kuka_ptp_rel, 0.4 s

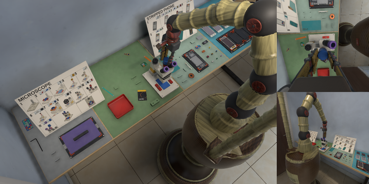R joints 7 1 25 111 0 44 94, 483 -55 1073, 0 0 -100, -98 19 0, 36. Torso joints 284. Base. Camera 119 619 2092, 29 -35 -89, -73 -68 3

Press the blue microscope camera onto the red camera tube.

PTP_REL {A1 -0.05, A2 0.93, A3 0.51, A4 -0.36, A5 -0.01, A6 -0.97, A7 0.06}
GRIP(0.0)
